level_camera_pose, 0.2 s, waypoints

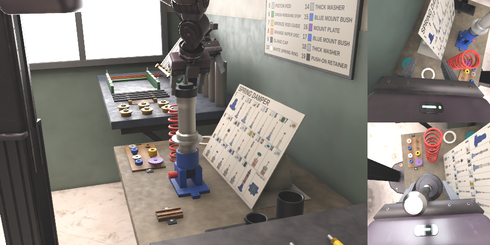R 0 259 1100, -12 89 45, 97 0 26, 68. L 111 275 1454, 30 81 -51, -86 0 -51, 66. Base. Camera 575, -1 31 95, 100 3 0
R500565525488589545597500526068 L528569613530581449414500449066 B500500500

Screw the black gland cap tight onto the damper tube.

R500565525498589546600500503056
